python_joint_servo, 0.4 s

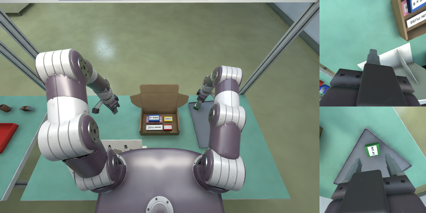R joints 13 72 -2 76 -1 34 -65, 541 -298 82, 0 -1 -100, 80 -60 0, 72. L joints 13 19 37 99 -1 27 -51, 398 269 202, -2 1 -100, -63 -77 1, 0. Torso joints 879. Base. Head 0 58. Camera 12 0 880, 53 0 -85, 0 -100 0
right.servo_j([0.221, 1.262, -0.036, 1.326, -0.013, 0.590, -1.136])
right.gripper.move(0.072)
left.servo_j([0.228, 0.323, 0.643, 1.722, -0.024, 0.473, -0.894])
left.gripper.move(0.000)
torso.move(0.879)
base.move(0.000, 0.000, 0.000)
head.move(0.001, 1.013)

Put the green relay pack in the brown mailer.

right.servo_j([0.217, 1.328, -0.043, 1.255, -0.011, 0.601, -1.159])
left.servo_j([0.228, 0.325, 0.642, 1.721, -0.024, 0.474, -0.893])
head.move(0.001, 1.011)
